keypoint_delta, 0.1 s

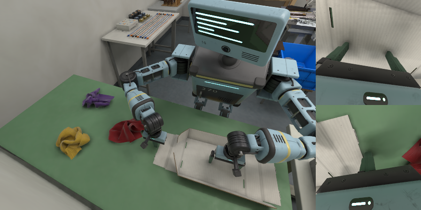R -48 739 388, -1 100 0, -94 -1 34, 0. L 278 736 276, 0 100 0, -94 0 33, 109. Base. Camera 751, -4 73 68, 100 5 0

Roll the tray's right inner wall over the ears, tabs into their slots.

R509502496501500499501500499 L499510499499500502507499499 B500500500
